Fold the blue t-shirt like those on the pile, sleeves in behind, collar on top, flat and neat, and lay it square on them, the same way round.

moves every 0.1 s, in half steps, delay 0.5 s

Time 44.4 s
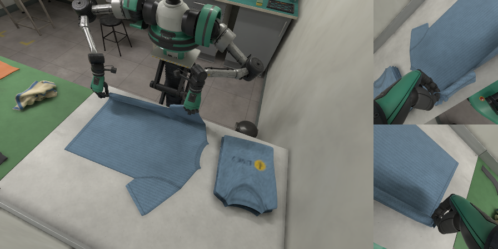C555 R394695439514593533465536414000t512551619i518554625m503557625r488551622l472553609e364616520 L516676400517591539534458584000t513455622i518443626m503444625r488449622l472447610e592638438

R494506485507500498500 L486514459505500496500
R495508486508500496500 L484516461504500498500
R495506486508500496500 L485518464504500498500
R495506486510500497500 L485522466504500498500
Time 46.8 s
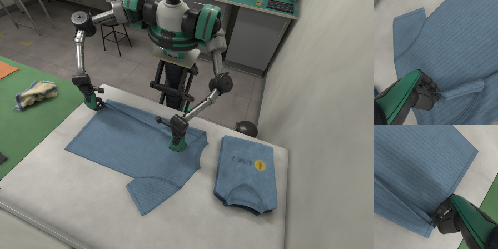C555 R389705426524577559471564428000t511551619i518554625m503557625r488551622l472553609e371622494 L502704366523579556530439574000t513455622i518443626m503444625r488449622l472447610e553649420

hold
L498500493503500500500
R498500499502500501500 L496500489
R500500497 L494498485504500501500
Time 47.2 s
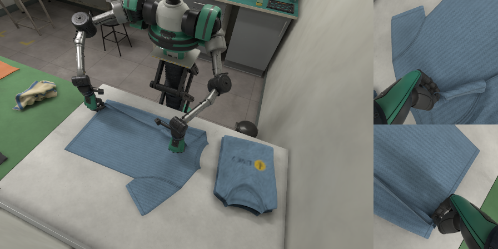C555 R389705425524577559471564429000t511551619i518554625m503557625r488551622l472553609e371622494 L502705365524579556530439573000t513455622i518443626m503444625r488449622l472447610e552649420

R500500497 L492500484504500501500
L494500485503500500500
R498500499501502498500t507519490 L494498488503500500500t506474486i501521491
R500498497t506509496i502489495m501495497r500505500l499504500 L497498490t505484492i502513495m501503498r499496500l500496500
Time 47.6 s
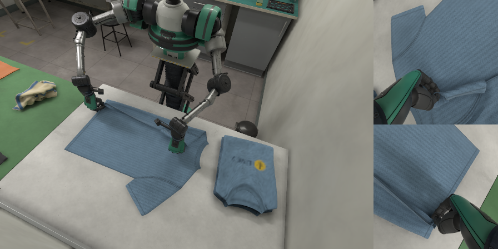C555 R388705425524577559471564429000t511551619i518554625m503557625r488551622l472553609e371622494 L502705364524578557529438573000t513455622i518443626m503444625r488449622l472447610e550648419

R498496496500500500500t504490502i503504499m501505499r499513501l498511501 L498498493t502504500i500499498m501494500r500489500l498489500
R499496494t503475505i501512501m501511500r500517500l500516500 L498498496t499519503i498489500m500487501r500486500l500485500
R499496494t503472505i501514501m501512500l501514500 L498496496t500522503i498487500m500487501l500489500
R499498494i501512501m500508501r500508499l502507499 L499496494t500519502i499488501r500491500l501492500
